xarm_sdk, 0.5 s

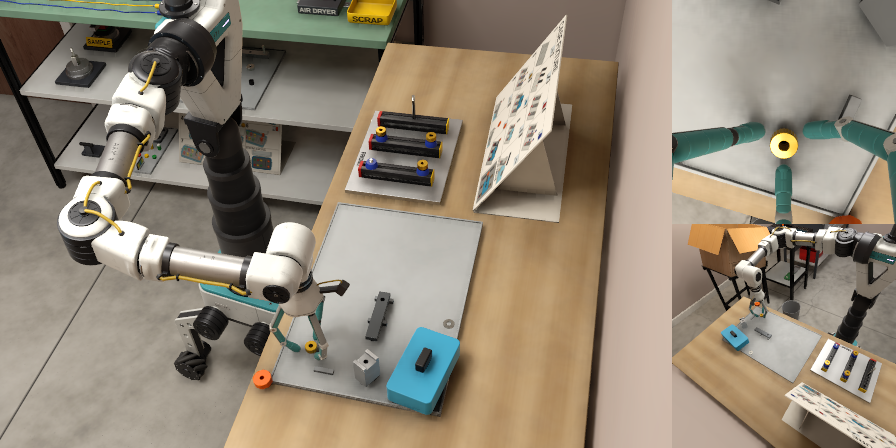R 468 -474 22, 0 0 -100, -3 -100 0, 39, tips 0 -26 199, 22 13 199, -22 13 199. Base. Camera 1021 -1274 1375, -34 60 -72, 91 40 -9
arm.set_servo_cartesian([467.7, -474.3, 22.3, 179.9, 0.0, -1.8])
arm.set_gripper_position(188)
arm.move_thumb(0.0, -25.6, 199.1)
arm.move_index(22.5, 12.7, 199.0)
arm.move_middle(-22.4, 12.6, 199.1)
base.move(0.0, 0.0, 0.0)

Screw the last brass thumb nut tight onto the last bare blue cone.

arm.set_servo_cartesian([467.6, -474.3, 22.3, 179.9, -0.1, -1.8])
arm.set_gripper_position(82)
arm.move_thumb(0.0, -13.7, 199.1)
arm.move_index(11.9, 7.4, 199.0)
arm.move_middle(-11.9, 7.3, 199.1)
